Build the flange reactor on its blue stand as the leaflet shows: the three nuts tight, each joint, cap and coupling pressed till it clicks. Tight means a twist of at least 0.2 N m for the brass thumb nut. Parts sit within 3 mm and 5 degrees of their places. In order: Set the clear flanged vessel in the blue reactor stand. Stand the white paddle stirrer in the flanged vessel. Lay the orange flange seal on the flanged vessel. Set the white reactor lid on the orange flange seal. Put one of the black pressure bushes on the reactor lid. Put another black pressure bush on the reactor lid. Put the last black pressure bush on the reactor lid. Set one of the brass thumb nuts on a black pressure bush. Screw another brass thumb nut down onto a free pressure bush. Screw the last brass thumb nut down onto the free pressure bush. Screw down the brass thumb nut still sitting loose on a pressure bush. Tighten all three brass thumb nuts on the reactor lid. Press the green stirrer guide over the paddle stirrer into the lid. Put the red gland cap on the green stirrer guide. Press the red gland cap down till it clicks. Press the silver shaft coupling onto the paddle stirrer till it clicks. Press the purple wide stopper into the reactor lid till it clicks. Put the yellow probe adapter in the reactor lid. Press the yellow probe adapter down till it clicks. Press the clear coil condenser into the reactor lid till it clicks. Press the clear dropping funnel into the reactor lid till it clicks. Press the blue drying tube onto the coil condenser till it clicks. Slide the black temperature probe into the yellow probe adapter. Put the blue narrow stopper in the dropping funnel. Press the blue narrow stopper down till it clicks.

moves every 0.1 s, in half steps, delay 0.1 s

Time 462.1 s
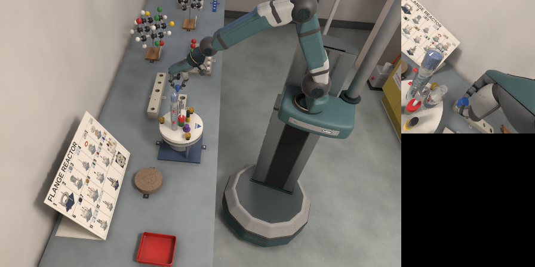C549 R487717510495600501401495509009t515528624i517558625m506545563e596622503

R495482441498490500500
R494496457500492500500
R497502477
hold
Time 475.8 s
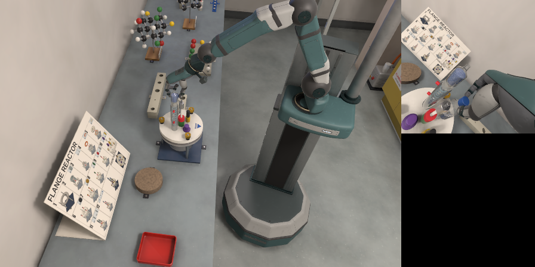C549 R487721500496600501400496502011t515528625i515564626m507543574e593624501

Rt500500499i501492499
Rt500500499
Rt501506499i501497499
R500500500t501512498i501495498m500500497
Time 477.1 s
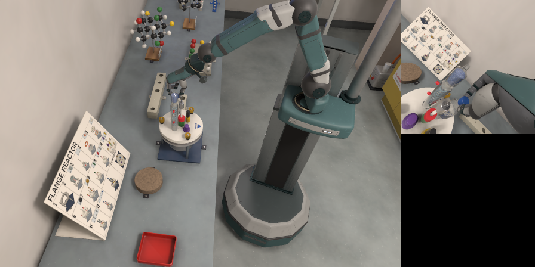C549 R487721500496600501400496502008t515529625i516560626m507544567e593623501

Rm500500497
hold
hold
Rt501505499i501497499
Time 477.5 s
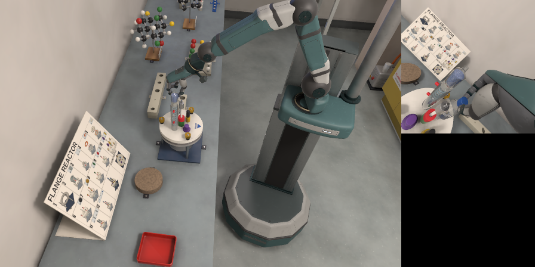C549 R487720500496600501400496502008t515529625i516560625m507544564e593623501

R500490500t500501500i500501500m500500502
R500474500t500498500i500502500
R502458500t500496500i499504500
R513454508500502500500t500494499i499508500m500500502
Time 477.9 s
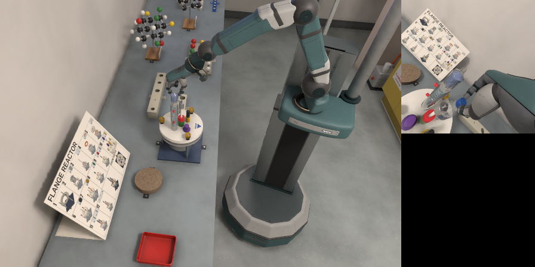C549 R486718500496600501400496502010t515527625i516561625m507544565e594623501

R530456517500504498500t500497500m500500505
R552456528499506496500
R569456537499510496500t501501500m499500505
R579456542499512496500m499499503
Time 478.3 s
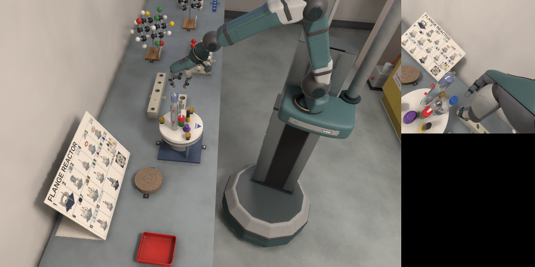C549 R494707504497600500400497505018t515523625i515569626m507544570e607618501

R577458540499510496500m500500502
R562466533501508496500t500501500m500500502
R545476525501506496500
R522488515
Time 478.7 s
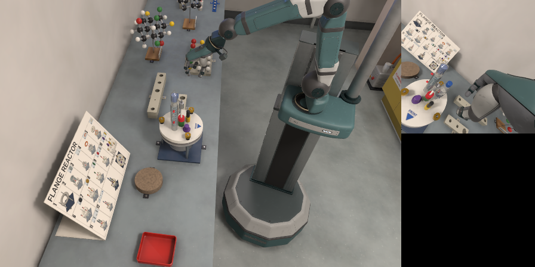C549 R508699511499600500401499512017t515524625i515569626m506543573e621615501

R507496507500502498500
hold
hold
hold
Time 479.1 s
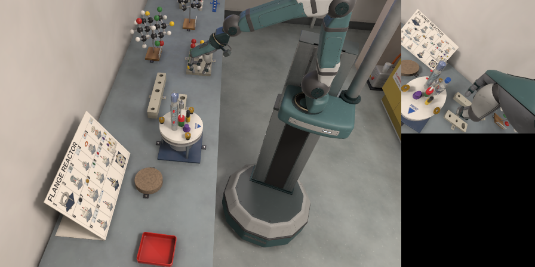C549 R510698512500600500401500513016t515525625i515569626m506543573e621615501

hold
hold
hold
hold
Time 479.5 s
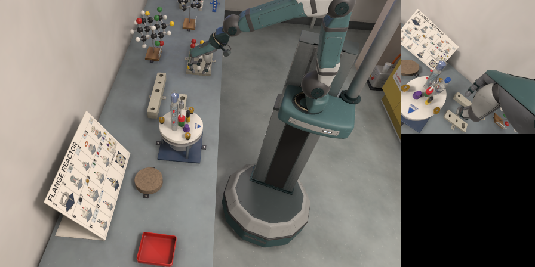C549 R510698512500600500401500513016t515525625i515569626m506543573e621615501

hold
hold
hold
hold
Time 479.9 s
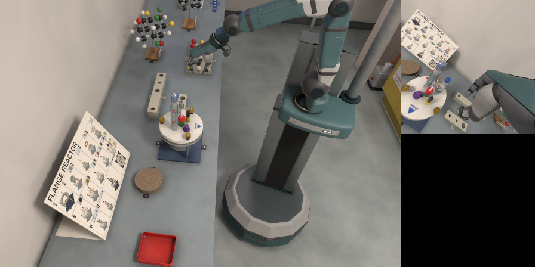C549 R510698512500600500401500513016t515525625i515569626m506543573e621615501

done
